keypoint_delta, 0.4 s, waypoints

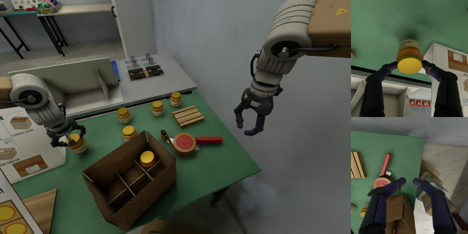R 229 372 304, 3 100 -4, 39 -5 -92, 14, tips 0 -16 146, 0 15 147. L -439 516 359, -25 94 23, -67 1 -74, 48, tips 0 34 146, 0 -31 146. Base. Camera 628, 0 72 69, 100 0 0

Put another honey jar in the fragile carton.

R501501501500499499500499499i500500500 L582434521524499550531500490t500474492i500536487 B500500500
